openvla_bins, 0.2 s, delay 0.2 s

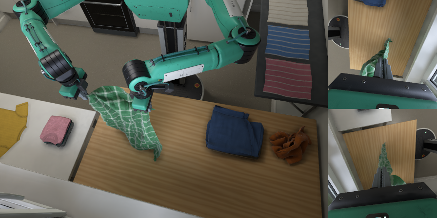R -318 -52 843, 10 43 90, 23 -89 40, 2. L -58 -6 791, 10 44 89, -23 88 -41, 3. Base. Camera 1984, -9 -43 -90

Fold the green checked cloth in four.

127 122 114 128 128 128 0 127 122 114 128 128 128 14 128 128 128
